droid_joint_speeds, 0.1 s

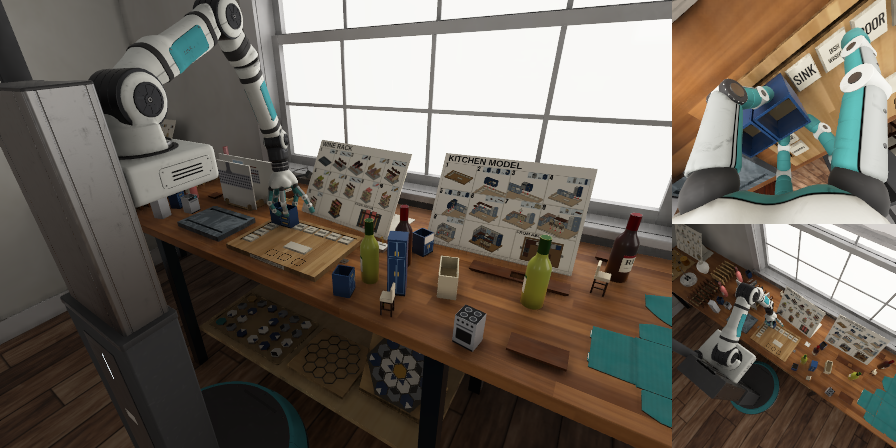R joints -11 58 100 -14 28 -157, 538 66 78, -8 -13 -99, -100 -1 8, 49, tips 0 -33 147, 91 -29 145, 19 26 146, -19 26 146, -100 -32 140. Torso joints 867. Base. Camera -320 -803 614, 71 54 -45, 58 -81 -6

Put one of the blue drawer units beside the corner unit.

[-0.02, -0.05, 0.02, -0.04, 0.00, 0.05, 0.79, 0.000, 0.000, 0.000, 0.000, 0.000, 0.000, 0.000, 0.000, 0.000, 0.000, 0.000, 0.000, 0.000, 0.000, 0.000, -0.001, 0.000, 0.000, 0.00]
